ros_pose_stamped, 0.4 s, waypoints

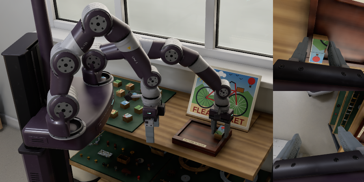R 342 -74 251, 0 0 -100, 0 100 0, 94. L 583 248 46, -1 0 -100, -93 36 1, 50. Base. Camera 585 -1274 1085, -21 85 -48, 98 21 -6
right_pose: {position: {x: 0.3423, y: -0.0743, z: 0.2508}, orientation: {x: 0.000, y: -1.000, z: 0.001, w: 0.001}}
right_gripper: {position: 0.0940}
left_pose: {position: {x: 0.5833, y: 0.2478, z: 0.0459}, orientation: {x: 0.564, y: -0.826, z: -0.004, w: 0.004}}
left_gripper: {position: 0.0500}
base: {forward: 0.0000, left: 0.0000, turn_left: 0.000}

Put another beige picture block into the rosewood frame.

right_pose: {position: {x: 0.3421, y: -0.0738, z: 0.2509}, orientation: {x: 0.000, y: -1.000, z: 0.000, w: 0.000}}
left_pose: {position: {x: 0.5820, y: 0.2482, z: 0.0598}, orientation: {x: 0.560, y: -0.828, z: 0.001, w: 0.003}}
base: {forward: 0.0000, left: 0.0002, turn_left: -0.001}
